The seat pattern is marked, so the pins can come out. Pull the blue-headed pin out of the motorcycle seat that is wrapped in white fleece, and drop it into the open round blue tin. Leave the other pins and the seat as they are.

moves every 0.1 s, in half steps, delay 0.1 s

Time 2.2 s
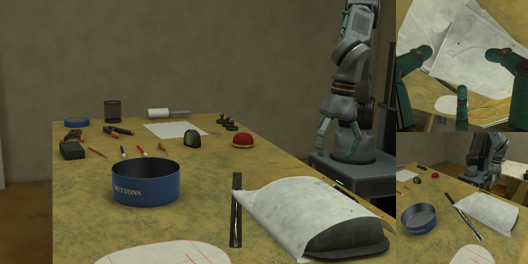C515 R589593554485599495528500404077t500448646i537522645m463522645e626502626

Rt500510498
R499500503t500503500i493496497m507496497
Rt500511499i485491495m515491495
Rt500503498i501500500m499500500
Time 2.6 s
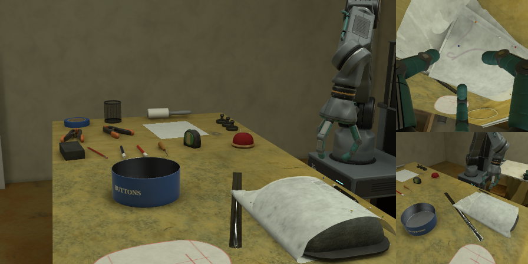C515 R589593554485599495528499404060t500457646i530518642m470518642e626502626

hold
hold
R499498503
R498496505
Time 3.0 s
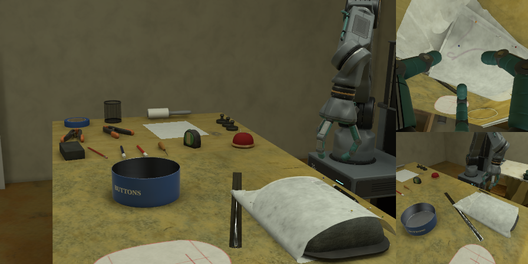C515 R589593554485599495528499404065t500459644i535520643m465520643e626502626

hold
hold
R499498503
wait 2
R503516505498500510500t500506496i490494490m510494490
R505534511497500517500t500511490
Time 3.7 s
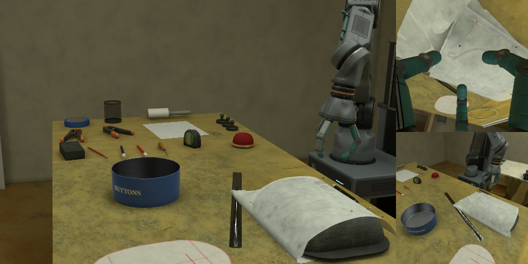C515 R589593555484599495528499404065t500459643i535520643m465520643e626502626

R507554514493500528500t500511490i491495491m509495491
R503566516492500533500t500508494i499500497m501500497
R499564512491500531500t500504498i498499499m503499499
R497554508493500526500i499500500m501500500
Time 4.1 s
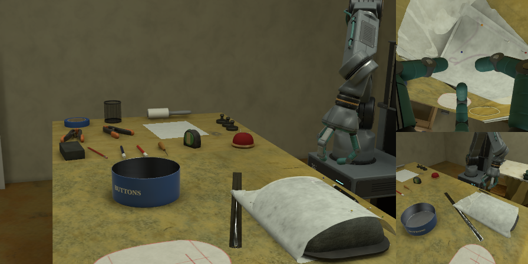C515 R589602557470595492528501404041t500472634i525514633m475514633e629502626

R497536504494500516500t500497503i492495497m508495497
Rt500494503i499499500m501499500
Rt500502498
Rt500504497
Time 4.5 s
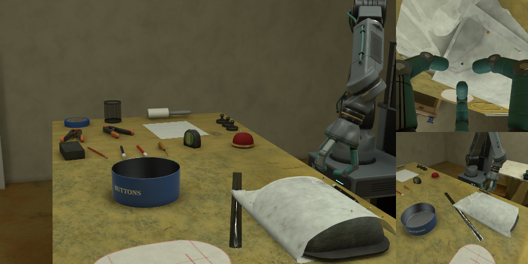C515 R588608557462592489528501404037t500469636i521512632m479512632e630503624

hold
hold
R496508500t500511500i491495500m504498500
R491520500
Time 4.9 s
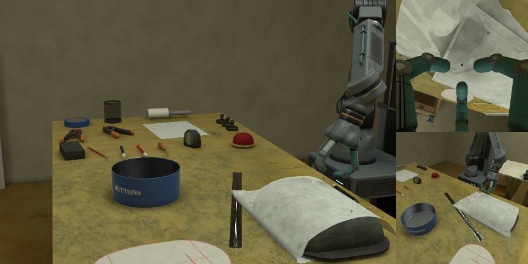C515 R588608557462592489528501404036t500474633i523513633m477513633e630503624

R488526499t500504500i495498500m504497500
R487526500498498501500t500502500i496498500m504497500
R489522501t500501500i498499500m504497500
R491516500t500498500i499499500m501500500
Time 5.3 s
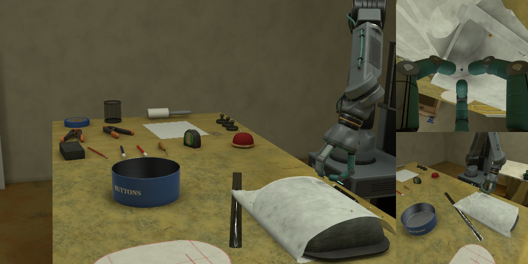C515 R587612556461592489529500404021t500482633i515509633m482510633e628504621

Rt500502498i494497497m506497497
Rt500500499i499499500m501500500
R499500503t500504498i496497497m505498497
Rt500506497i494496495m507496496
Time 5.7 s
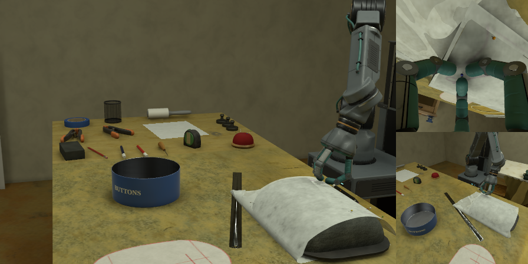C515 R586614556461591488529500404015t500483632i512507632m486508632e628505621

Rt500501501i502501501m500500501
hold
hold
Rt500504501i497499501m503498501
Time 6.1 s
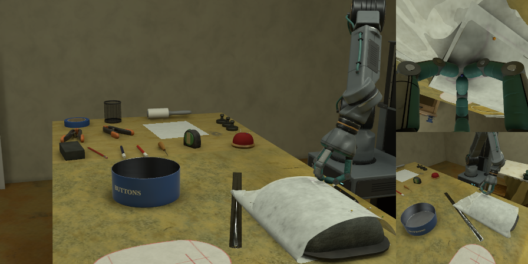C515 R586614556461591488529500404013t500485632i512507632m487507632e628505621

hold
Rt500505500i496498500
Rt500505500i496497500m504498500
Rt500505500i496497500m504498500
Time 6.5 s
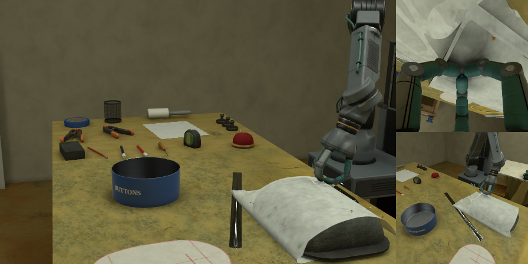C515 R586614556461591488529500404005t500490633i509505632m491505632e628505621

Rt500505500i496497500m504498500
Rt500501499i499500499m501499499
Rt500503498i496498497m504498497
hold
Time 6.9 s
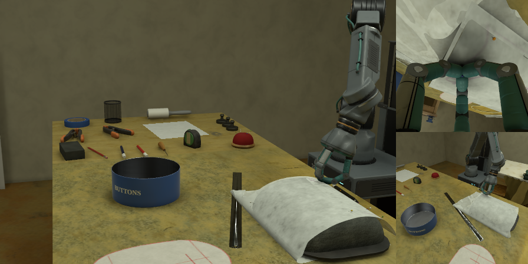C515 R586614556461591488529500404000t500493633i507504633m493504632e628505621

hold
R502494504
R503490505
R506484508
R508478512
R511474513
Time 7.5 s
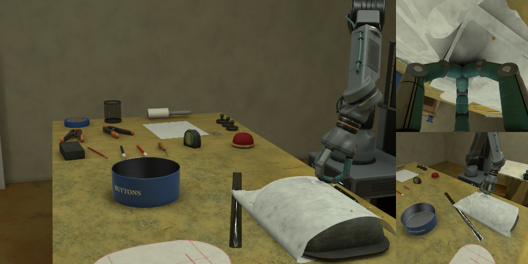C515 R586613557461591488529500404000t500493633i507504633m493504633e628504622

R511472513
R513470514
R514464515
R516456519
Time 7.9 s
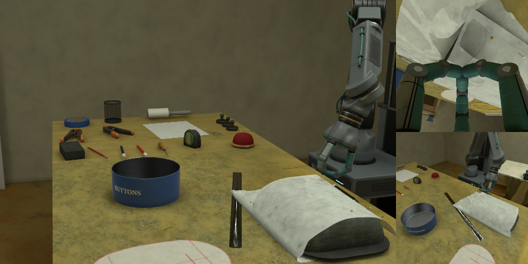C515 R588608559461591488529500404000t500493633i507504633m494504632e630501626

R516450519
R515444517
R511442514
R507448510
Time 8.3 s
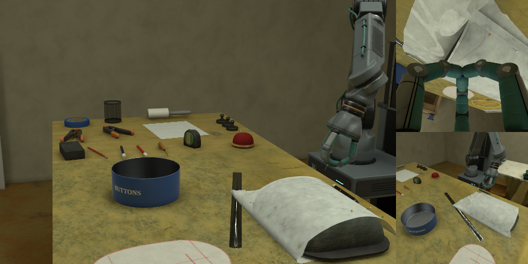C515 R591601561461591488529500404000t500493633i507504633m494504632e633498632

R503458505
R502474504
hold
R499494503
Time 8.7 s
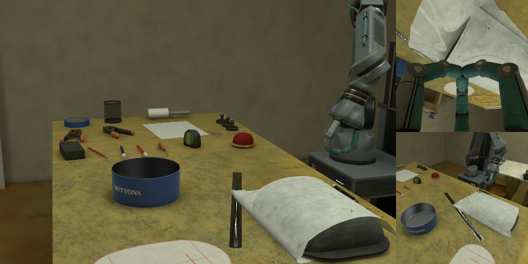C515 R592595562461591488529500404000t500493633i507504633m494504632e634497635

hold
hold
hold
R478498504500502500500
R457498508498502501500
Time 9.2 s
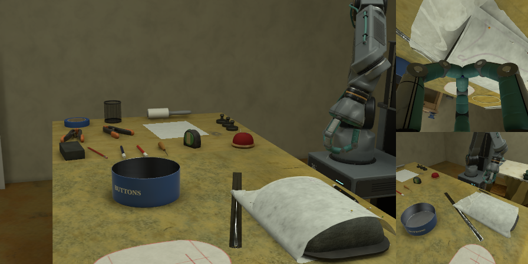C515 R591594562461591488529500404000t500493633i507504633m494504632e633497635

R426498512496504502500
R403498516493504503500
R383498519493504503500
R368500522491506504500
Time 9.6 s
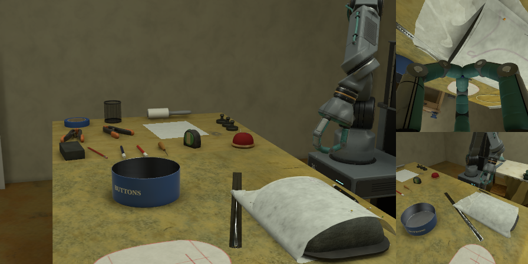C515 R580594563460591487527498404000t500493633i507504633m494504632e629498635

R358500524491506504500
R355502526491506504500
R355500526491506504500
R355502526491506504500
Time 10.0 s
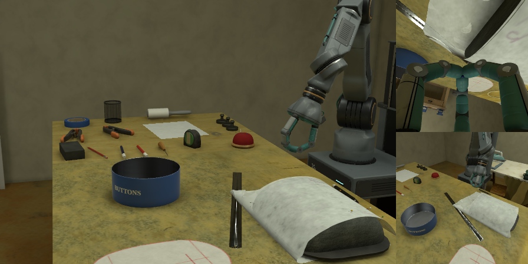C515 R558595567458590484524494403000t500493633i507504633m494504632e619500634

R354502524492506506500
R354504524492506506500
R354506524492506506500
R355506526489506505500
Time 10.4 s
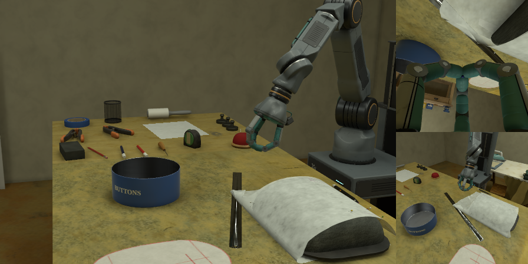C515 R535595570456588482521490403000t500493633i507504633m494504632e608504633

R355508526489506505500
R355510526489506505500
R356512523492506506500
R356514523492506506500
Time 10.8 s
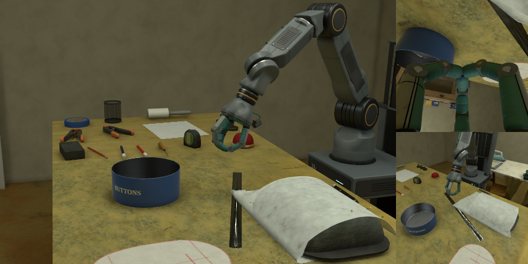C515 R511597574454586479518486403000t500493633i507504633m494504632e595512632

R356516523492506506500
R356520523491506504500
R358524523491506504500
R363530520491506504500
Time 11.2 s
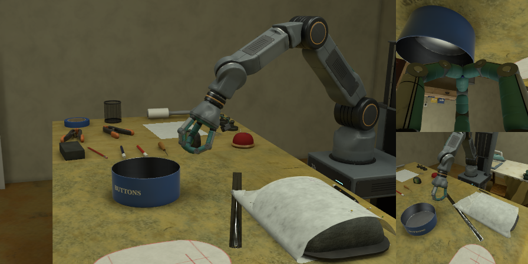C515 R488600577451584477515482403000t500493633i507504633m494504632e580523631

R375534516494504505500
R393538512
R417536507
R442532504
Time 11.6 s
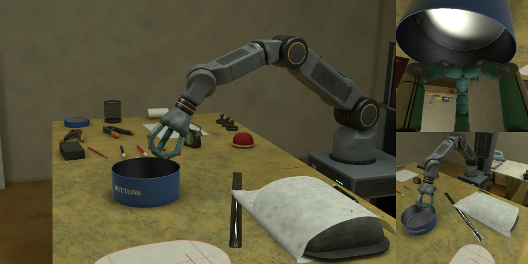C515 R468606579449583475514479403000t500493633i507504633m494504632e567539630

R467522501
R485510501
hold
R499498503
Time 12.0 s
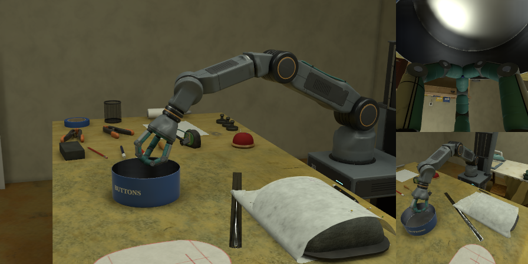C515 R462609579449582475514479403000t500493633i507504633m494504632e564545630

hold
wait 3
R503496501
R504496500
hold
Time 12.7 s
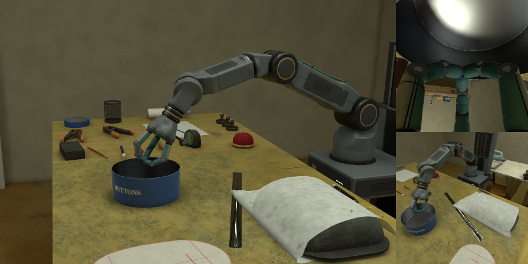C515 R462609579449582475514479403000t500493633i507504633m494504632e564545630

R503496501
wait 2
R501496502t500501499i498498499m501499500
R501494502t500499500i500499500m499500501
Rt500487501i510506500m488506501
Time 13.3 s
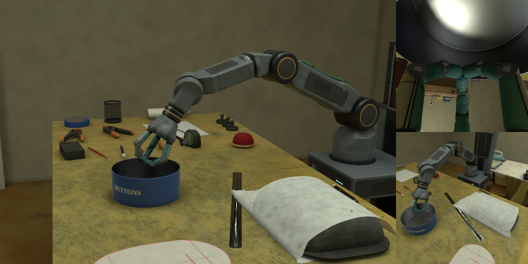C515 R463609579449582475514479403000t500493633i507504633m494504632e564545630

R503488501t500479500i518511499m477513499
R506470504501500497500t500480499i517510499m481511499
R512448507503500492500t500489499i510506500m490506500
R533424517506500486500t500497499
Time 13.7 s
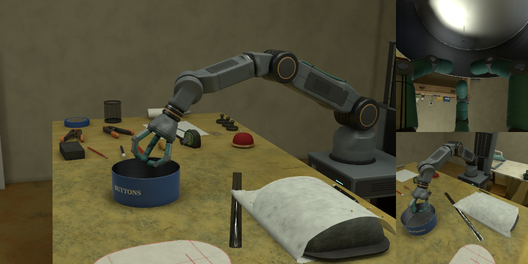C515 R463607579449582475514479403039t500473633i523513632m475514632e565544630

R554412529509500482500m501500501
R568418536509500482500
R571438537507500483500
R553464527
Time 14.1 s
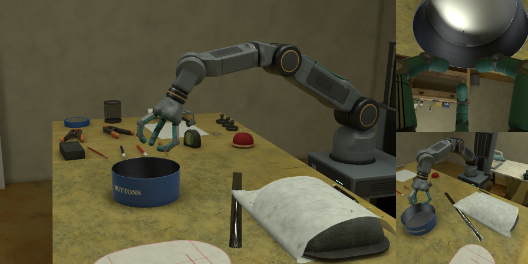C515 R471595583456587479512482402041t500471632i524514633m475515633e569535632

hold
R512492507
hold
hold
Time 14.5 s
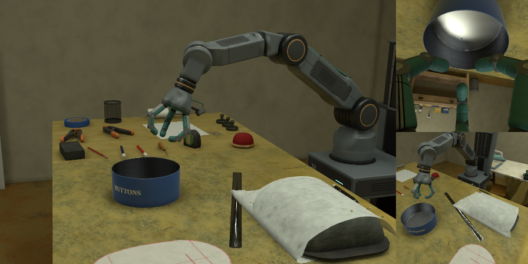C515 R476592586460589480511483402041t500471632i524514633m475515633e571531634

hold
hold
hold
hold
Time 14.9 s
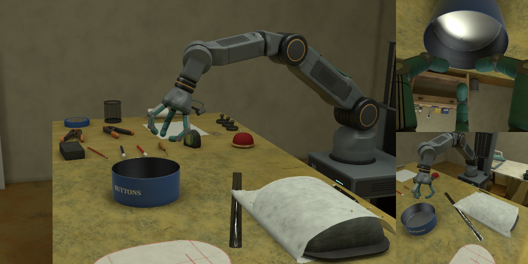C515 R476592586460589480511483402041t500471632i524514633m475515633e571531634

hold
hold
hold
hold
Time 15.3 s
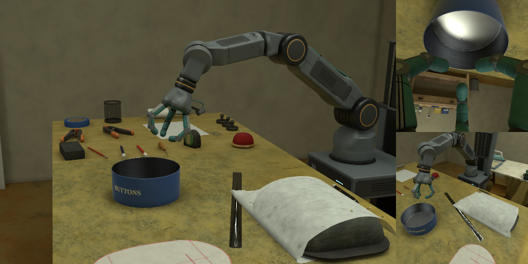C515 R476592586460589480511483402041t500471632i524514633m475515633e571531634

done
